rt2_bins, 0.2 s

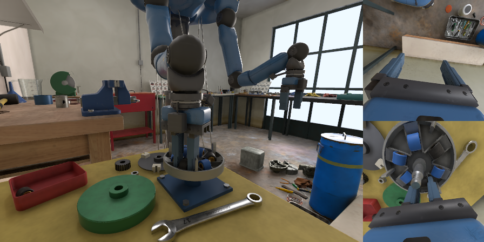R 605 -357 83, 0 0 -100, 84 53 0, 24. L 493 237 163, 0 0 -100, 0 100 0, 94. Base. Camera 906 -532 248, -86 47 -20, 48 88 1

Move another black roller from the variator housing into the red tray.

0 128 128 128 128 129 128 255 128 128 128 128 128 128 0 128 128 128
